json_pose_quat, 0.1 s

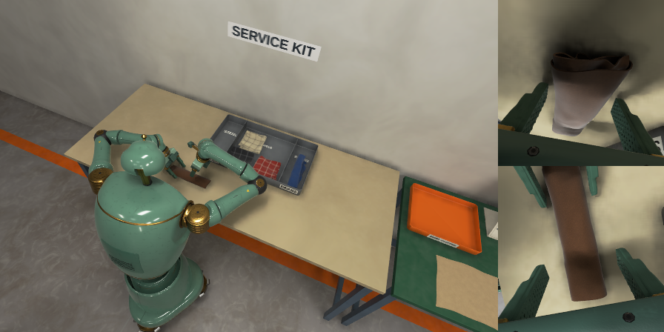R 428 -73 98, 1 35 -94, 100 -5 -1, 80. L 427 41 20, -3 -57 -82, 100 -6 1, 75. Base. Camera -352 -580 1287, 60 17 -78, 36 -93 7
{"right": {"position": [0.428, -0.073, 0.098], "rotation": [0.124, -0.714, -0.678, -0.124], "gripper": 0.080}, "left": {"position": [0.427, 0.041, 0.020], "rotation": [0.205, 0.695, 0.655, -0.214], "gripper": 0.075}, "base": [0.000, 0.000, 0.000]}

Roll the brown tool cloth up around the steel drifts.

{"left": {"position": [0.427, 0.041, 0.015], "rotation": [0.206, 0.695, 0.656, -0.213]}}
